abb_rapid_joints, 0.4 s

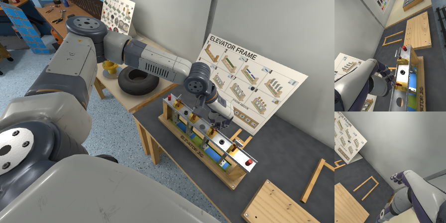R joints 117 89 -67 107 -86 102 -161, 392 -469 557, 0 0 -100, 100 0 0, 96, tips 15 -12 123, 21 106 124, 4 106 125, -13 107 122, -28 104 102. L joints 92 44 -106 115 82 -40 5, 469 58 228, 0 1 -100, -37 93 1, 0, tips 16 -43 122, 22 -59 124, 6 -54 123, -9 -40 59, -21 -39 54. Torso joints 857. Base. Camera 112 42 702, 51 34 -79, 56 -83 0
T_ROB_R: MoveAbsJ [117.0,89.3,-67.3,107.4,-86.3,102.2,-161.5], vmax, fine, tool0;
T_ROB_R: g_MoveTo 96.0;
T_ROB_R: Set_thumb [15.0,-12.0,123.1];
T_ROB_R: Set_index [21.1,105.7,124.2];
T_ROB_R: Set_middle [4.0,106.3,125.3];
T_ROB_R: Set_ring [-12.5,106.7,121.6];
T_ROB_R: Set_little [-28.1,104.4,102.2];
T_ROB_L: MoveAbsJ [92.4,43.9,-106.3,115.3,81.9,-39.6,5.1], vmax, fine, tool0;
T_ROB_L: g_MoveTo 0.0;
T_ROB_L: Set_thumb [15.9,-42.9,122.4];
T_ROB_L: Set_index [22.4,-58.5,124.4];
T_ROB_L: Set_middle [5.8,-54.1,122.7];
T_ROB_L: Set_ring [-9.5,-39.9,59.4];
T_ROB_L: Set_little [-20.9,-39.2,54.2];
Set_torso [857.0];
Set_base [0.0,0.0,0.0];

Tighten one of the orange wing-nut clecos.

T_ROB_R: MoveAbsJ [117.1,89.2,-67.2,107.1,-86.3,102.4,-161.7], vmax, fine, tool0;
T_ROB_L: MoveAbsJ [80.2,39.9,-89.5,101.8,108.1,-58.8,-48.3], vmax, fine, tool0;
T_ROB_L: Set_thumb [15.6,-59.7,114.5];
T_ROB_L: Set_index [21.9,-46.2,120.4];
T_ROB_L: Set_middle [5.5,-46.0,118.9];
T_ROB_L: Set_ring [-10.4,-40.9,57.2];
T_ROB_L: Set_little [-20.9,-40.2,52.2];
Set_torso [855.5];
